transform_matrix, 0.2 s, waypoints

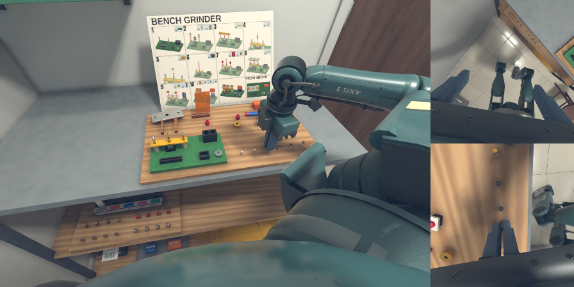R 286 -418 40, 0 0 -100, -93 38 0, 6. L 376 179 340, 0 0 -100, 0 -100 0, 110. Base. Head -40 46. Camera 91 -52 441, 53 -45 -72, -65 -76 0
right matrix: -0.379 -0.926 -0.001 0.286 -0.926 0.379 -0.002 -0.418 0.002 0.001 -1.000 0.040; gripper: 0.006
left matrix: 1.000 -0.001 0.001 0.376 -0.001 -1.000 -0.002 0.179 0.001 0.002 -1.000 0.340; gripper: 0.110
base: 0.000 0.000 0.000
head: -0.702 0.800

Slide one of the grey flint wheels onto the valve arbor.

right matrix: -0.379 -0.925 0.001 0.286 -0.925 0.379 -0.002 -0.418 0.001 -0.002 -1.000 0.052; gripper: 0.000
